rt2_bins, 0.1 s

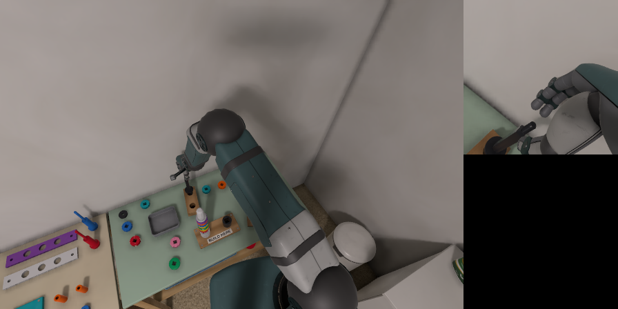R 604 305 214, -3 8 -100, 93 36 0, 38, tips 15 21 124, 24 73 125, 7 74 125. Base. Camera 15 164 1055, 62 -8 -78, -12 -99 0

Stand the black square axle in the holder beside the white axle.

0 128 128 118 128 128 126 154 128 128 128 128 128 128 128 128 128 128 128 128
